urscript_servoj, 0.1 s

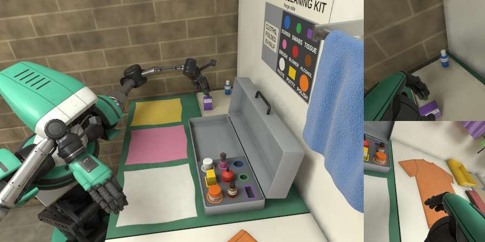R joints 122 40 -57 121 -103 112 -108, 488 -92 173, 0 0 -100, 100 0 0, 96, tips 15 -12 123, 21 106 124, 4 106 125, -13 107 122, -28 104 102. L joints 87 113 -49 107 63 -106 118, 372 659 107, 27 17 -95, 55 -84 1, 35, tips 15 -21 125, 24 -71 125, 7 -71 126, -10 -40 66, -21 -40 59. Torso joints 66. Base. Camera 967 -340 707, -52 66 -55, 82 56 -10
servoj([2.1272, 0.6996, -1.0026, 2.1084, -1.7926, 1.9538, -1.8844]) # right
rq_move(0) # right
set_thumb([0.015, -0.012, 0.123]) # right
set_index([0.021, 0.106, 0.124]) # right
set_middle([0.004, 0.106, 0.125]) # right
set_ring([-0.013, 0.107, 0.122]) # right
set_little([-0.028, 0.104, 0.102]) # right
servoj([1.5226, 1.9684, -0.8571, 1.8674, 1.1008, -1.8459, 2.0605]) # left
rq_move(162) # left
set_thumb([0.015, -0.021, 0.125]) # left
set_index([0.024, -0.071, 0.125]) # left
set_middle([0.007, -0.071, 0.126]) # left
set_ring([-0.010, -0.040, 0.066]) # left
set_little([-0.021, -0.040, 0.059]) # left
set_torso([0.066])
set_base([0.000, 0.000, 0.0000])

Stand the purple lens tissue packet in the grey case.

servoj([1.5187, 1.9713, -0.8668, 1.8766, 1.0943, -1.8437, 2.0780]) # left
set_thumb([0.014, -0.021, 0.125]) # left
set_base([0.000, 0.000, -0.0001])
